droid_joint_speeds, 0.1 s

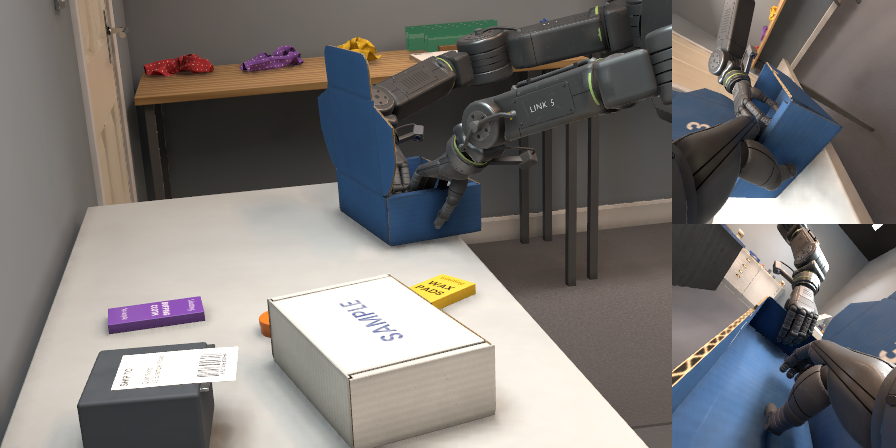R joints 79 25 -91 62 139 -54 -78, 581 -7 821, -1 33 -94, -3 94 33, 46, tips 13 11 100, 17 70 105, 3 70 105, -10 70 102, -23 72 91. L joints 99 47 -115 104 92 -26 -25, 547 114 833, 31 0 -95, -25 96 -8, 5, tips 13 -32 103, 17 -49 105, 4 -51 105, -10 -53 102, -23 -54 91. Torso joints 610. Base. Camera 829 1513 1270, -9 -95 -29, -99 11 -7

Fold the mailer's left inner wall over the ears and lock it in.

[0.04, 0.02, 0.00, 0.04, 0.00, 0.00, 0.05, 0.27, 0.000, 0.000, 0.000, 0.000, 0.000, 0.000, 0.000, 0.000, 0.000, 0.000, 0.000, 0.000, 0.000, 0.000, 0.000, 0.14, 0.02, -0.22, 0.19, -0.93, 0.22, 0.78, 1.00, 0.000, 0.012, 0.006, -0.001, -0.011, 0.005, 0.000, 0.000, 0.000, 0.000, 0.000, 0.000, 0.000, 0.000, 0.000, -0.023, 0.000, -0.002, -0.01]
